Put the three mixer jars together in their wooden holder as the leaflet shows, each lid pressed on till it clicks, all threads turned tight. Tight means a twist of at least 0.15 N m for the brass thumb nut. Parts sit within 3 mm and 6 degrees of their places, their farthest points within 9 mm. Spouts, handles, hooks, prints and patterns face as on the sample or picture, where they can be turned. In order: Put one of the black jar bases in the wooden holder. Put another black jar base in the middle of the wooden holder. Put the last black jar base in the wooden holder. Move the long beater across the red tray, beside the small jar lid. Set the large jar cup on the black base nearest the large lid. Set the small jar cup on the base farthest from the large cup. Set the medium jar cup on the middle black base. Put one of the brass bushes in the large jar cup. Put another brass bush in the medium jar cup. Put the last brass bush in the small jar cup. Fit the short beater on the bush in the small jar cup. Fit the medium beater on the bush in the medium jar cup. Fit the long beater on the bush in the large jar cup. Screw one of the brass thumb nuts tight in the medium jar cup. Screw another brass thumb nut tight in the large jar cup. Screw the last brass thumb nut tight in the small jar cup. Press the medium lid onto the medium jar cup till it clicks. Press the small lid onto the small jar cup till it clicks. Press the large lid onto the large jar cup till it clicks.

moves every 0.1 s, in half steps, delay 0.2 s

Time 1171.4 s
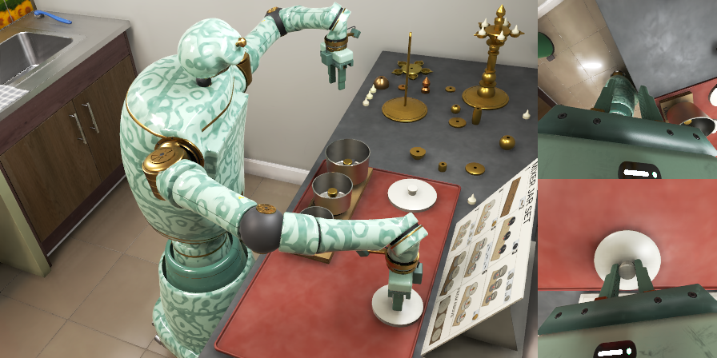C539 R550756447500600500521500598026e480684439 L533719629500600500547500412040e490687683

R479450553
R473444576
R469446588
R466448593
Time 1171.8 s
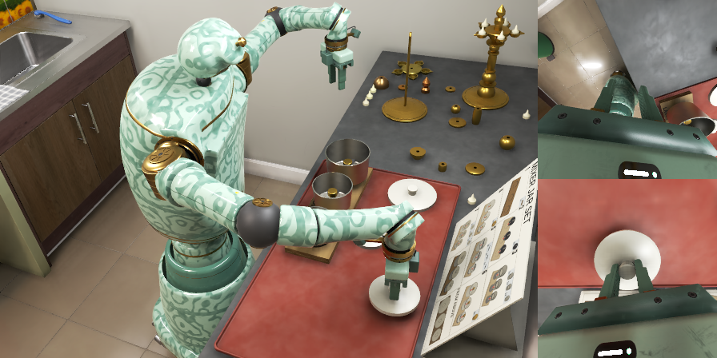C539 R548749453501600500521500598026e479678439 L534719629500600501547500412040e490686683

R463450595
R463452597
R464454601500498502500
R464460601
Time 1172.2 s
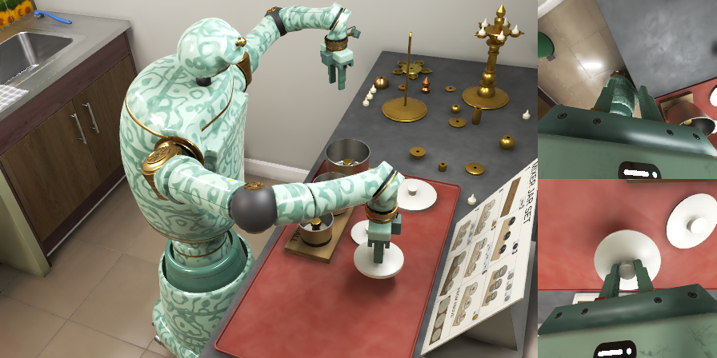C539 R541739471501600500521500598026e477669440 L533719629500600501547500412040e490686683

R464464603
R462468603
R461474605502498500500
R461484605e522466555
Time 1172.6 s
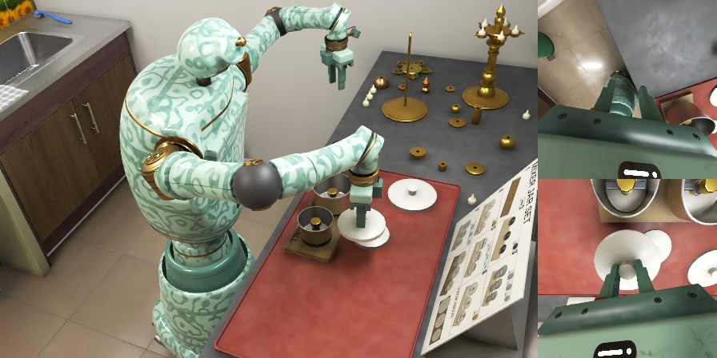C539 R534730492500600499521501598026e480660447 L534719629500600501547500412040e490686683

R464494599
R470500582
R479504557
R488504530
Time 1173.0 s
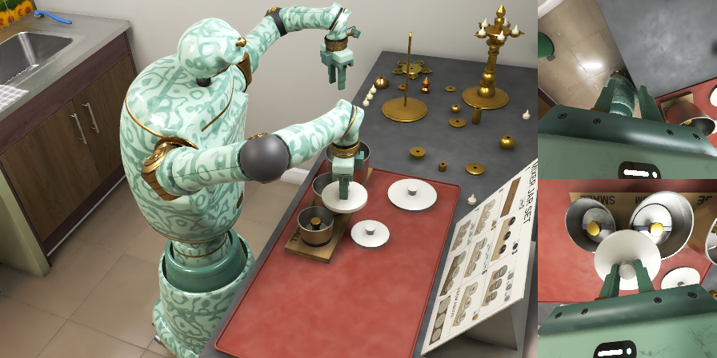C539 R526727513500600500520500598026e484653458 L533719629500600501547500412040e490686683

R495502513
hold
hold
hold
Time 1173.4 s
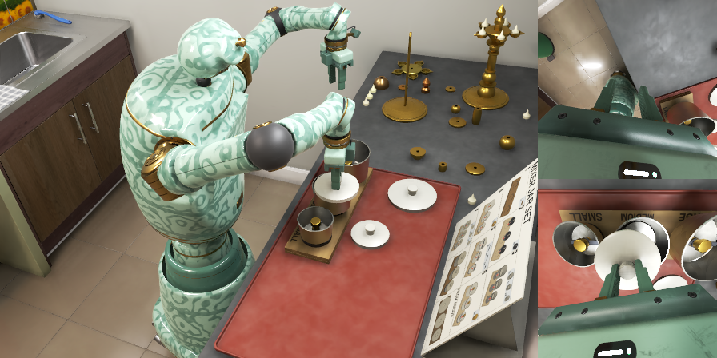C539 R523728521500600500520500598026e486652463 L534719629500600501547500412040e490686683

hold
hold
R500500498
hold
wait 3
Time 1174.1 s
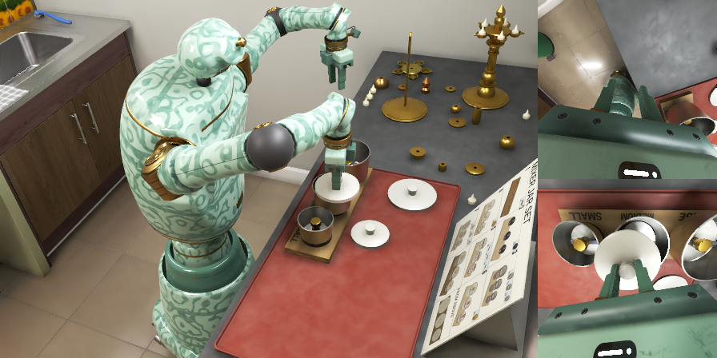C539 R523728521500600500520500598026e486652463 L533719629500600500547500412040e490686683

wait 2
R493500515
R488500530
R487504536498500498500
R488508532
R492514521
R497518507
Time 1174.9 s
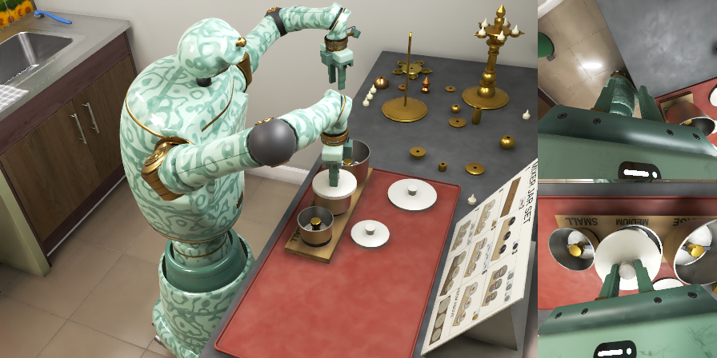C539 R522728526500600500520500598026e488651466 L533719629500600500547500412040e490686683

R498520500
R498520500
R498518500
R498522500
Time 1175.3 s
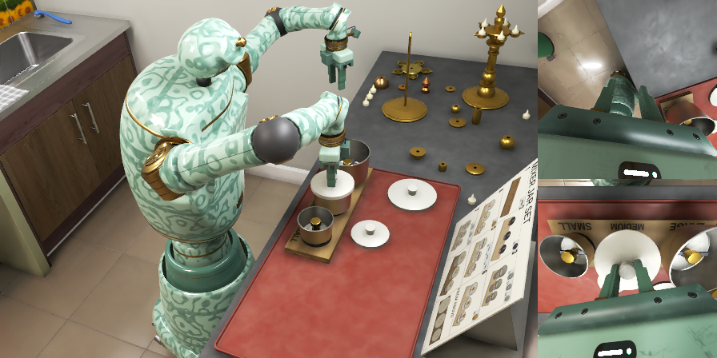C539 R521732529500600500520500598026e489653468 L534719629500600500547500412040e490686683

R498524500
R498522500
hold
hold
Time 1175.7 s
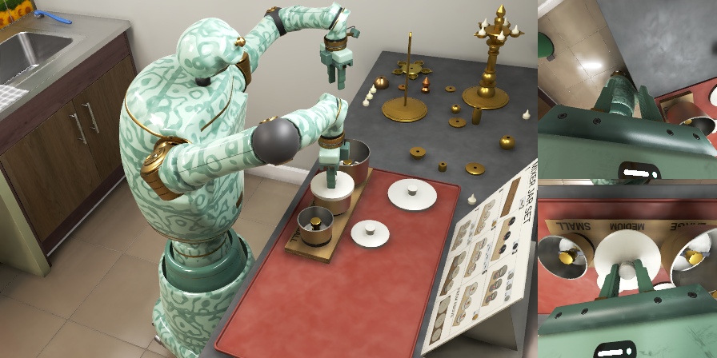C539 R521733529501600500520500598026e490653468 L533719629501600500547500412040e490686683

R498512500
R498502500
R498496500
R498490500
R498488500
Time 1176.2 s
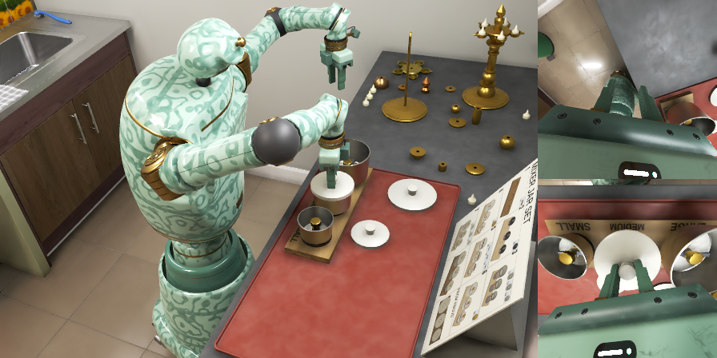C539 R521733529501600500520500598026e490653468 L533719629500600500547500412040e490687683

L498498500
hold
hold
R500500502
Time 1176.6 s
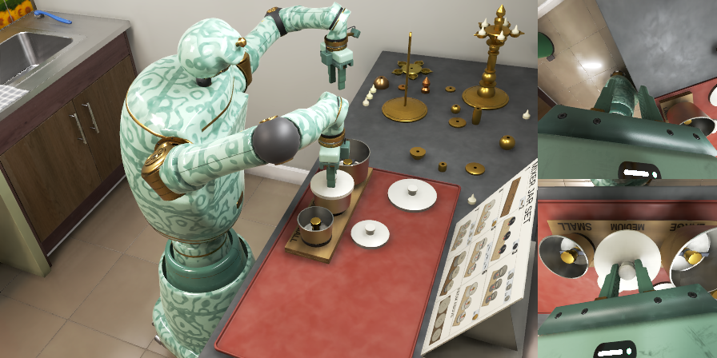C539 R521732529500600500520500598026e489652468 L534719629500600500547500412040e490686683

R500504502500500500511
hold
R498500500
hold
R498496500 L501500496500498500503
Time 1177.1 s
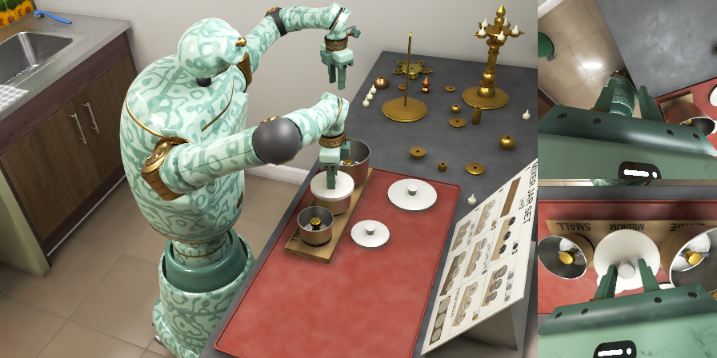C539 R521732529500600500520500598037e490653468 L534719629500600500547500412040e490686683

R498476500 L503498482500492500500
R496458497 L509496463500486500500
R488460475 L517496436500476500500
R479472451500498500500 L523496415498468500500
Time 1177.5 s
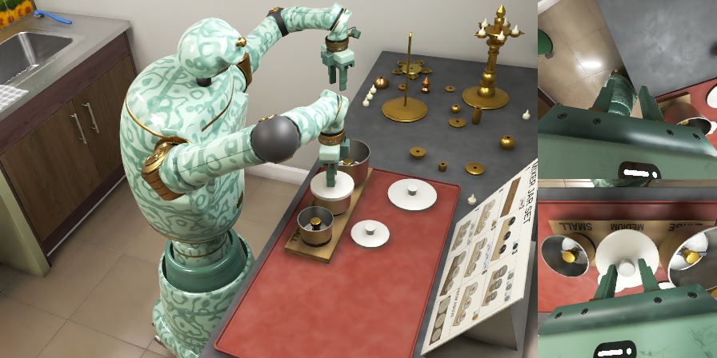C539 R521729529500600500520500598037e489652468 L534719627500600500550500414043e492686682

R468484422 L523498403498464500500
R460486405502498502500 L522500398500462500500
R453488395500498502500 L520502398500462500500
R454490391500498500500 L518504398500462500500
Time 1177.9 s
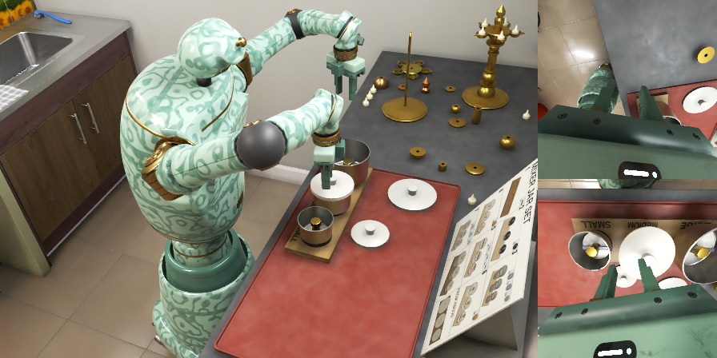C539 R516724517501600500519500598037e482648459 L539719609500600500568500427043e506685673

R454492393500496500500 L515506401498462498500
R454492393 L514506399498462498500
R454494393498498502500 L513508401498462500500
R454494393498498502500 L513510401498462500500
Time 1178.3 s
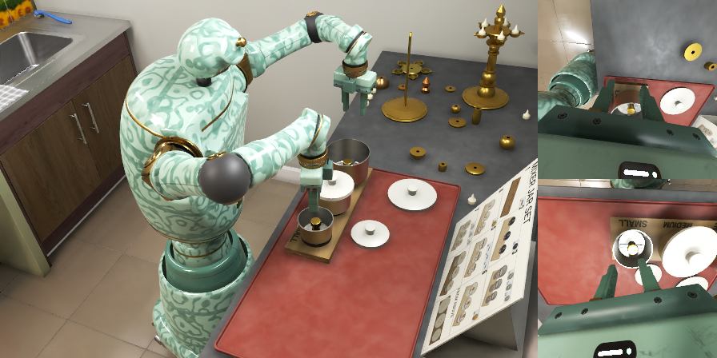C539 R507722495501600501516499599037e466651440 L543720588500600501586500449043e520682657

R454494393 L511514400498462500500
R455494396500498502500 L507514400498462500500
R454494393500496502500e406570457 L507516400498462500500
R456494394e415578467 L507518400498462498500
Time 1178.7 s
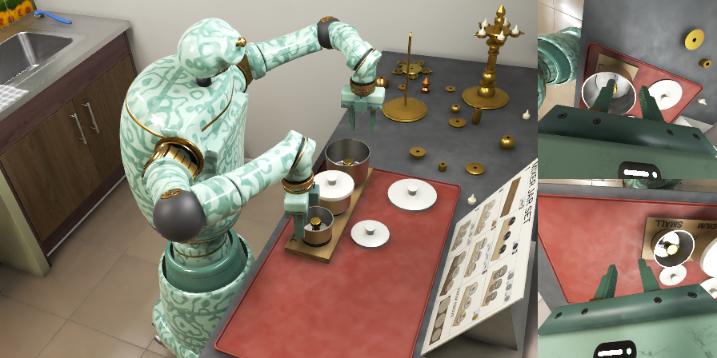C539 R497721473501600501515499599037e446659426 L545722567500600501597500474043e529679639

R457496396498498502500e419576476 L505520401498462498500
R460498405e431560489 L503522403498462500500
R469498427498498502500 L501524402498462500500
R480498455 L499528402498462500500
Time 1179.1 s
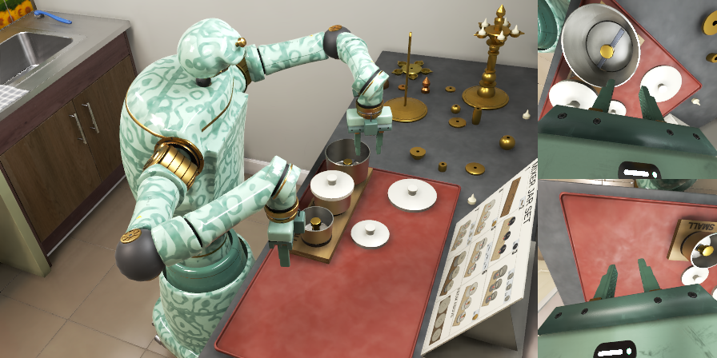C539 R489720451501600501513499599037e427674418 L547726546500600501600500502043e534678620

R490498478 L498532404498462500500
L496534405498462500500
L492538407498462500500
L487542408498462500500
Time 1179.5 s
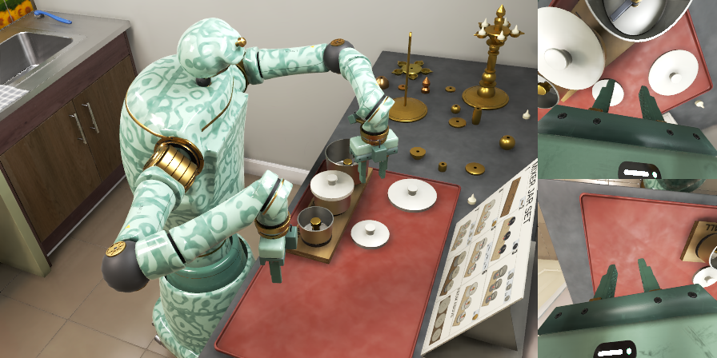C539 R485720443500600500513500599037e419680418 L547733526500600501596500529043e533679599

L482546417498464500500
L478548426498466500500
L480542447498474498500
L484532466498482498500
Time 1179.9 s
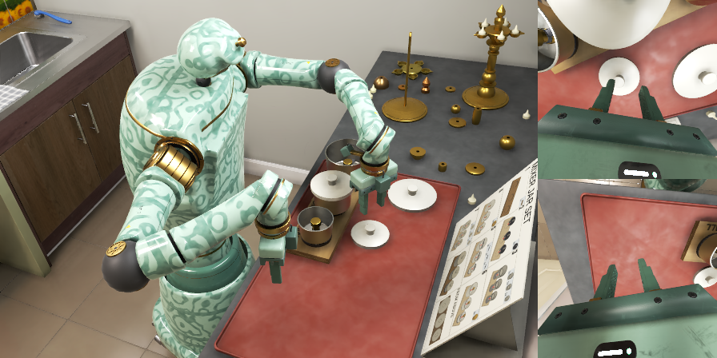C539 R485720443500600500513500599037e419680418 L544742508499600501585500553043e527683580

L491520484498490500500
L495510493498494500500
hold
hold
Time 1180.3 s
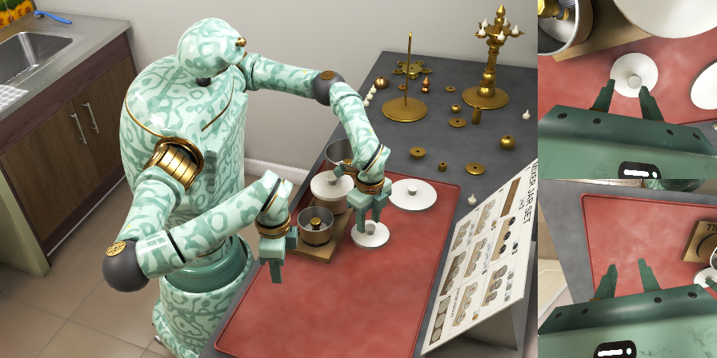C539 R485720443500600500513500599037e419680418 L541748501500600500578500563043e523687571

hold
hold
L508512514
L513526525
L512532521
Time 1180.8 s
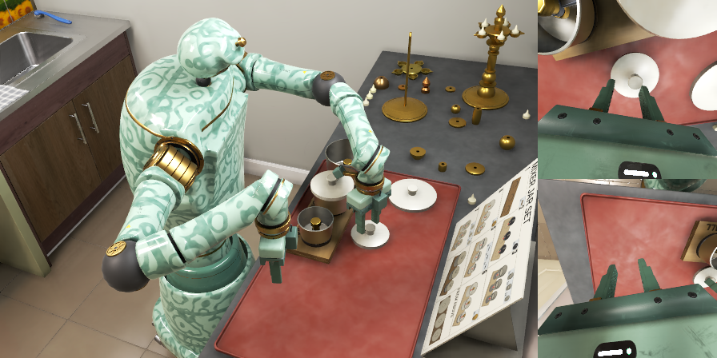C539 R485720443500600500513500599037e419680418 L541748501501600500577500563043e523687571

L504530509
L500522500502500500500
L498514500
hold
